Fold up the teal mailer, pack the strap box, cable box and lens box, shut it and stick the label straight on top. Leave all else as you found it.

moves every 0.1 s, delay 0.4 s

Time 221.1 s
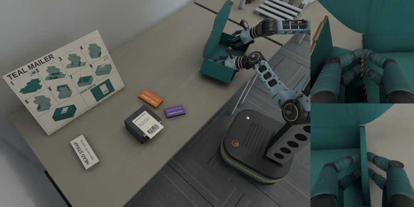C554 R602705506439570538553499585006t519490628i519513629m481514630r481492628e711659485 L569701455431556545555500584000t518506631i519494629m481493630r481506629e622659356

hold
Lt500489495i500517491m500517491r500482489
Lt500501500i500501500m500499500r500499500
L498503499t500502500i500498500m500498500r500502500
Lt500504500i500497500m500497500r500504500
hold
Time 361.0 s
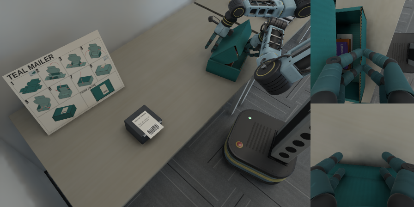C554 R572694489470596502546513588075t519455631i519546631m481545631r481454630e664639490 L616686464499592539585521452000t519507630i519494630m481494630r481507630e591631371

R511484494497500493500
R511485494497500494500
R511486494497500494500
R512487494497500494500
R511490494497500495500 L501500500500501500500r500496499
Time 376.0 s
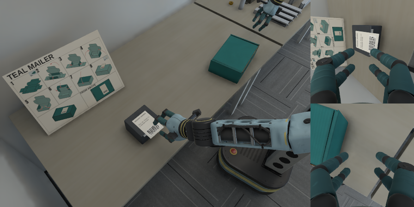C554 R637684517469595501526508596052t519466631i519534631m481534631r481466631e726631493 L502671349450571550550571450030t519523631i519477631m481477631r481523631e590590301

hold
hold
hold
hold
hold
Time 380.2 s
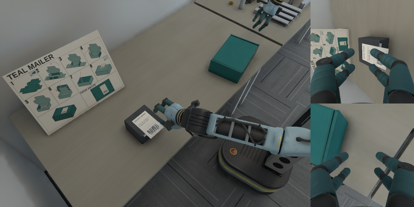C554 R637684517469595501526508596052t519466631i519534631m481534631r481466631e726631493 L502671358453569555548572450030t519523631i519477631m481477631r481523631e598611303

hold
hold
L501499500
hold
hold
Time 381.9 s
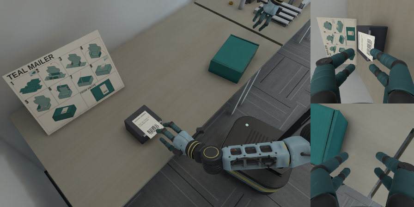C554 R637684517469595501526508596052t519466631i519534631m481534631r481466631e726631494 L503686348434536566526593475029t519522631i519477631m481477631r481523631e610641323

L484508517503500503500i500501500m500501500r500500499
L484505516r500500499
L489503511r500501500
hold
hold
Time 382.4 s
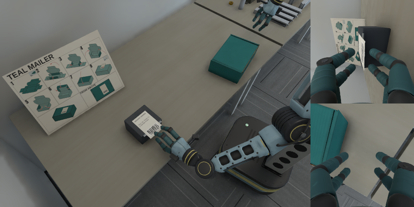C554 R637684517469595501526508596052t519466631i519534631m481534631r481466631e726631493 L499695353430515569511599490026t519521631i519479631m481478631r481520631e597645337

Lt500494500i500505500m500504500r500496500
Lr500495500
Lt500494500i500505500m500504500r500495500
Lt500494500i500505500m500504500r500495500
Lt500494500i500505500m500504500r500495500
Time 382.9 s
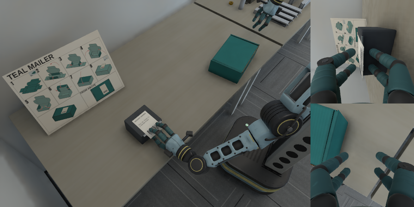C554 R637684517469595501526508596052t519466631i519534631m481534631r481466631e726631493 L495696357430514570510599490026t519521631i519479631m481479631r481521631e592644339

Lt500494500i500505500m500504500r500495500
Lt500494500i500505500m500504500r500495500
Lt500494500i500505500m500504500r500495500
Li500505500m500504500r500495500
Li500505500m500504500r500495500
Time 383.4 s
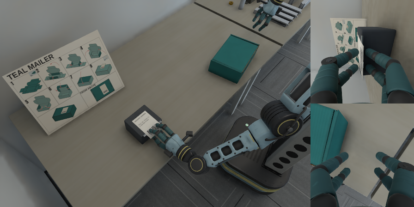C554 R637684517469595501526508596052t519466631i519534631m481534631r481466631e726631494 L495696357430514570510599490008t519511631i519487631m481485631r481514631e592644339

Li500500499m500504500r500495500
Lt500499499i500500499m500504500
Lt500495498i500507497m500503498r500496498
Lt500490495i500517493m500512494r500488494
Lt500485492i500525487m500520489r500480488
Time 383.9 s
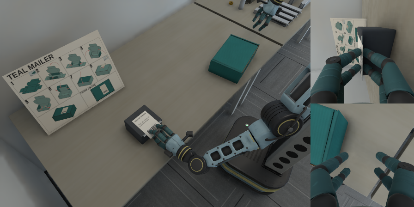C554 R637684517469595501526508596052t519466631i519534631m481534631r481466631e726631494 L495696357430514570510599490000t519506632i519492632m481491631r481507631e592644339

Lt500483491i500526485m500522487r500479487
hold
Lm500521488
Li500525486
hold
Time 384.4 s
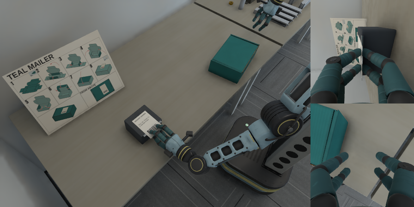C554 R637684517469595501526508596052t519466631i519534631m481534631r481466631e726631494 L495696357430514570510599490000t519504631i519493631m481493630r481504630e592644339

hold
L501496498497500498500
L501490498495500495500
L502482497492500493500e528499476
L503477496492500492500
L506470495493500493500i500522487
L509470496495500494500
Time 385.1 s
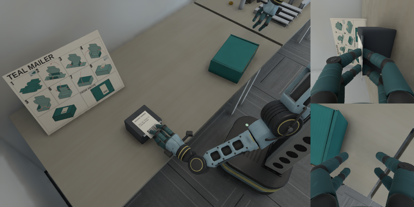C554 R637684517469595501526508596052t519466631i519534631m481534631r481466631e726631493 L495696357430516570511599489000t519504631i519493631m481493630r481504630e595644338

L509468495496500496500
L508466494
L510460492499500499500
L510456491e516479472
L508466494500501500500e511483479
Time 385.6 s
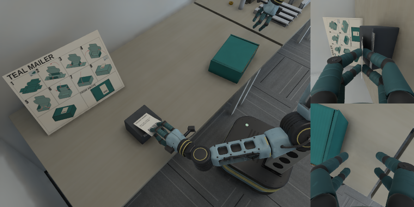C554 R637684517469595501526508596052t519466631i519534631m481534631r481466631e726631493 L497686355432531567522595478000t519505631i519494631m481493630r481504630e606641324

L505481497
hold
hold
hold
hold
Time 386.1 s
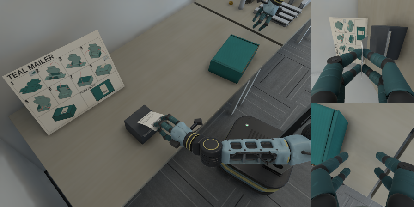C554 R637684517469595501526508596052t519466631i519534631m481534631r481466631e726631493 L500671352433534566524594476000t519505631i519494631m481493630r481504630e612634315

hold
B499499500
B494492500
B486480501
B478469501
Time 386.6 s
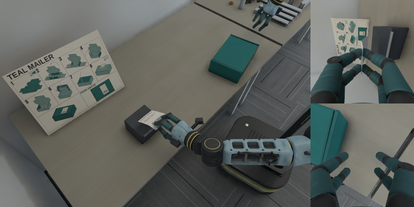C554 R637684517469595501526508596052t519466631i519534631m481534631r481466631e726631493 L500670352433534566524594476000t519505631i519494631m481493630r481504630e612634315

B474464501
B476466500
B483476500
hold
hold
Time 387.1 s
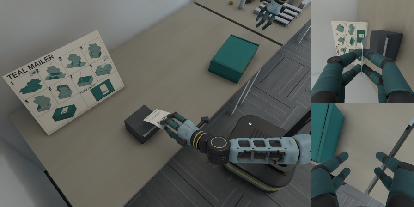C554 R647684521469595501526508596052t519466631i519534631m481534631r481466631e740631498 L511670355433534566524594476000t519505631i519494631m481493630r481504630e626634319

hold
hold
hold
hold
hold
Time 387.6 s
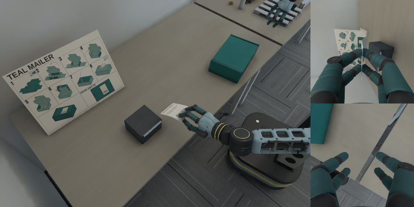C554 R656684524469595501525508596052t519466631i519534631m481534631r481466631e746631501 L521670359433534566524594476000t519505631i519494631m481493630r481504630e632634322

hold
L502501502
L514500518500499500500
L529500535500498500500
L540499548500498500500e532496494
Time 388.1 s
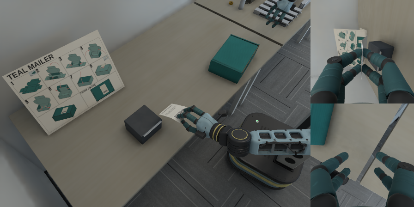C554 R657684525469595500525508596052t519466631i519534631m481534631r481466631e747631501 L521670359433534566524594476000t519505631i519494631m481493630r481504630e632634322

L543499553500498500500e529491492
L543500554500498500500e521486488
L541500552500498500500e504474479
L537498548501499501500e470451465
L534498543502500501500e444439466
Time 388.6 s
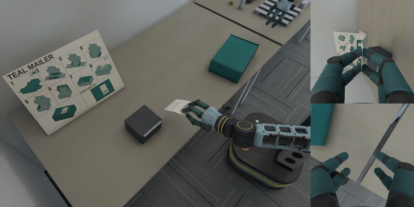C554 R657684524469595501526508596052t519466631i519534631m481534631r481466631e746631501 L530670371432534564525594476000t519505631i519494631m481493630r481504630e642632320

L533500540502499500500e442452481
L534501543e455477498
L538501547499498499500e470500507
L541501550499498500500
L543501551499498500500
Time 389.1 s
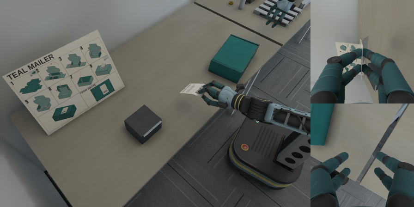C554 R657684524469595501525508596052t519466631i519534631m481534631r481466631e746631501 L546670392430533563525594477000t519505631i519494631m481493630r481504630e629614309

L543500552500498500500
L543500554500498499500
L543500555
L543500555500499499500t500482490r500481489e526548540
L543499555500499500500
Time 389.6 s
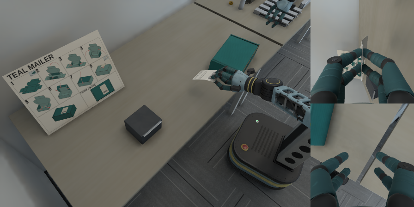C554 R657684524469595501526508596052t519466631i519534631m481534631r481466631e747631501 L563671412427533559526594478000t519505631i519494631m481493630r481504630e623622314

L543499554500498500500
L543499554
L543500554501499500500
L543500554501499500500
L543500554501498499500
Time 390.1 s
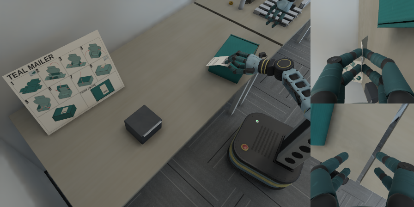C554 R657684524469595501526508596052t519466631i519534631m481534631r481466631e746631501 L581671436425534556527594479000t519504631i519494631m481493630r481504630e634642332

L543499553
L540499550500499499500
L528498535
L515499517
hold
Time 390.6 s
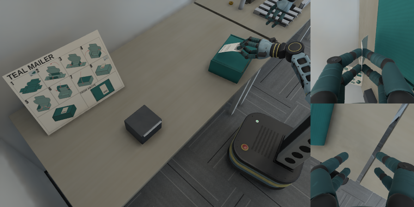C554 R657684525469595501526508596052t519466631i519534631m481534631r481466631e746631501 L600672459423534554528594480000t519504631i519494631m481493630r481504630e646653356

L500500498501500500500
hold
L500500499
hold
R490498493499502499500t500502500i500496500m500496500r500504500 L498504496
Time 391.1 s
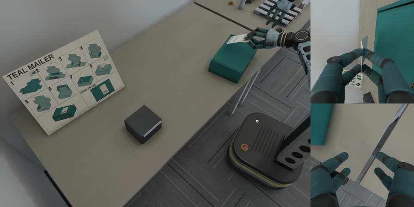C554 R657684525469595500525508596052t519466631i519534631m481534631r481466631e746631501 L609671471423535553528594480000t519504631i519494631m481493630r481504630e651653365

R471497482497505496500t500506499i500491499m500491499r500509499 L493512490500501500500
R454495472495508493500t500503500i500496500m500496500r500504500 L492519488500502500500
R444494467494510492500t500508499i500488498m500488498r500512498 L493520491
R441493466494511492500t500500501i500501501m500501501r500499501 L497519496
R441493466494510492500 L500517498
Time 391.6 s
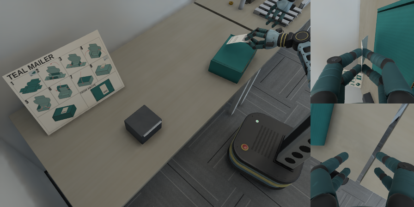C554 R655684524470595500527508596050t519467631i519533631m481532631r481468631e743633502 L609672470422534553528594481000t519504631i519494631m481493630r481504630e650653364

R442492465494510492500t500499501i500504501m500504501r500496501 L502515498
R443492465495510492500i500501500 L504513497
R442492465495510493500t500503499i500496499m500496499r500504499 L506513495499500499500
R442493465495511493500t500506499i500490498m500490498r500510498 L506512495499500498500
R453494470495509494500t500502500i500497500m500497500r500503500 L506512495498500496500
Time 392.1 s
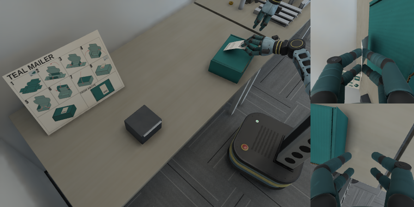C554 R631682510482598495542512590041t519471631i519528631m481527631r481472631e712644503 L607680468423534554528594481000t519504631i519494631m481493630r481504630e648653362

R472496481t500500501i500502501m500502501r500498501 L506511496496500494500
L505509496496500494500
Rt500499500r500497500 L504504498497500496500
hold
Rm500501500 L501500499
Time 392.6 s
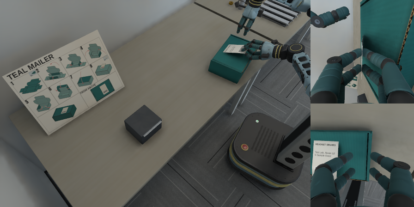C554 R608679496492599489556513582032t519475631i519523630m481523630r481477630e685644497 L609686466424537554530593479000t519504631i519494631m481493630r481504630e649653361

hold
hold
hold
hold
hold
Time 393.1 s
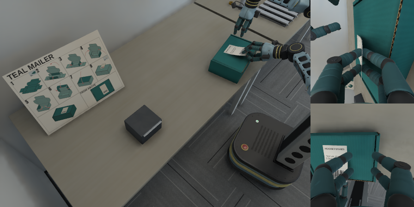C554 R607679495492599489557514581037t519474631i519526631m481526631r481474631e685644496 L610688466426542552535591476000t519504631i519494631m481493630r481504630e650653361

hold
R489505483503500498500
R478511466505500497500
R469515453507500495500
R468516452508500495500
R475516463506500497500
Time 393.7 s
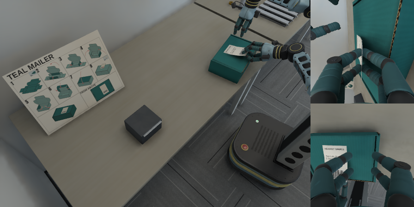C554 R606680494493599489557513581037t519474631i519526631m481527631r481474631e684644496 L610688466426542552535591476000t519504631i519494631m481493630r481504630e650653361

R485516476504500499500
R494516489
R499516496
R501515499
R501514499
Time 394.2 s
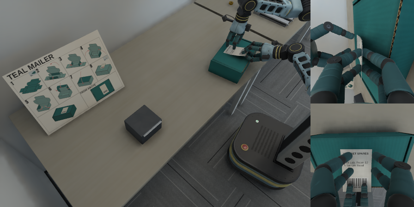C554 R594687478500600498558502582037t519473631i519526631m481527631r481473631e670641485 L609688465426542552535591476000t519504631i519494631m481493630r481504630e650653361

R501511499
L500499499
hold
Rr500499501
hold
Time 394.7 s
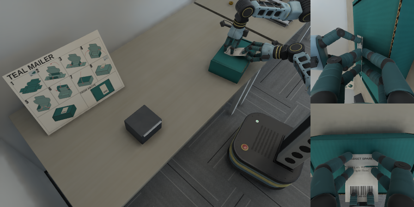C554 R594691477499600499558501582037t519474631i519527631m481527630r481474631e670641484 L610688465426542552535591476000t519504631i519494631m481493630r481504630e650653361

hold
L500498500t500491495i500512494m500511495r500490495
Rt500499500 L499497500t500499500i500500499m500501500r500501500
Rm500499502 L499496500t500502500i500498500m500498500r500502500
L499495500t500501500i500499500m500499500r500501500
Rr500498501 L499495500t500502500i500498500m500497500r500502500
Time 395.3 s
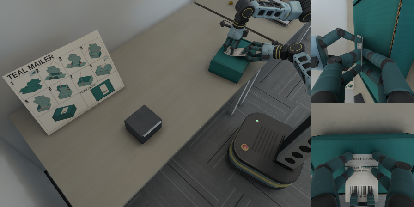C554 R594691477500600499558501582037t518474631i519527631m481527630r481474631e670641484 L610688465426542552535591476000t519504631i519494631m481493630r481504630e650653361

L499495500t500499499i500500499m500499500r500499499
Ri500500501 L499495500t500513499i500489500m500488500r500511499
L499495500t500507498i500496500m500495500r500506499
Rt500500501 L499495500t500515497i500488500m500489500r500515498
Rr500498501 L499496500t500511498i500492500r500512499
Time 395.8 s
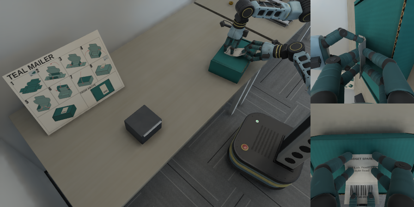C554 R594691477500600499558501582037t518473631i519527631m481527631r481474631e670641484 L609687466426542552535591476001t519508632i519491631m481491630r481509631e650653361

L499497500r500511499
Lt500503499
Lt500497500i500509498m500508499r500494499
Rt500499500 L501500499t500489499i500519494m500517495r500481496
L504499497t500483496i500526489m500525490r500472491
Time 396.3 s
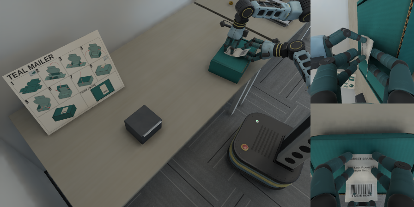C554 R594691477499600499558501582037t518474631i519527631m481527631r481473631e670641484 L609685466426542552535591476031t519527630i519480631m481479631r481525630e650653362

L507499495m500519491
L510498493t500491498i500509497m500509497r500484495
Rm500500501r500500499 L512497492t500496500i500498503m500499502r500493498
L514496491t500499501i500495505m500496504r500497500
Rt501500500 L514496490t500501500i500495503m500494503r500499499
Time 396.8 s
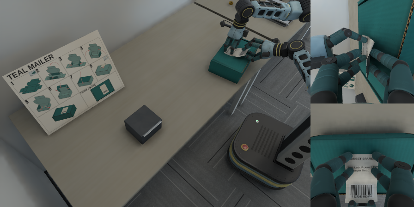C554 R594691477500600499558501582037t518473631i519526631m481526631r481473632e670641484 L609685466426542552535591476003t519517628i519498625m481496625r481513628e650653361

Rr500501500 Lt500500501i500498502m500496503r500498500
Ri500502501m500503502 L506499496i500498502m500497502r500498500
Lt501500500i500497502m500498502r500498500
Rm500504502 Li500498501
Ri500502501m500505502 Lt500499500i500499501
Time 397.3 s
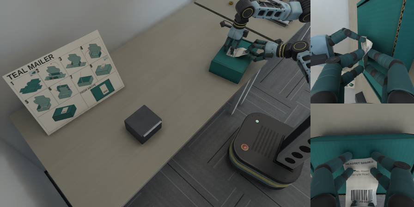C554 R594691476500600500558501582036t519473631i519525631m481524631r481473631e670641484 L613684463426542552535591476005t518517630i519496628m481494628r481515630e652652359

Ri500503501 Lt500499500i500499501m500499501
L501500499i500498501m500498501r500499500
Rt499500500m500506502 L500501499t500501500i500494501m500495501r500501500
L499503500t500499500i500492501m500494501
R500509500498499500500i500503501m500507502 L498503500i500492500m500494500r500501500
